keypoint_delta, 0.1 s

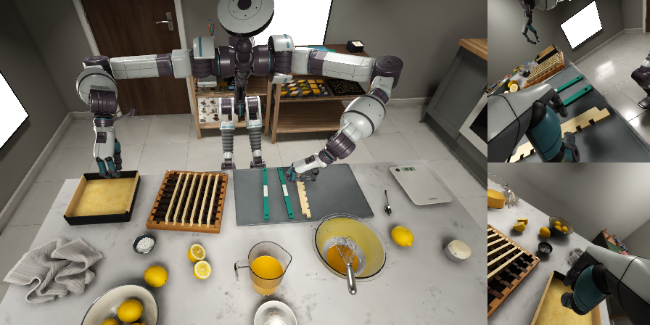R -477 735 719, -1 100 0, -3 0 -100, 15, tips 21 40 153, 30 75 154, 6 76 155. L 251 895 804, -1 100 0, 100 1 9, 22, tips 24 -29 133, 25 -88 135, 8 -54 93. Base. Camera 913, 0 70 72, 100 0 0

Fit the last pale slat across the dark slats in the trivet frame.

R500500500500500496501500505t500500500i500500500m500500500 L500503501503500500495500499t500500500i500500500m500500500 B500500500
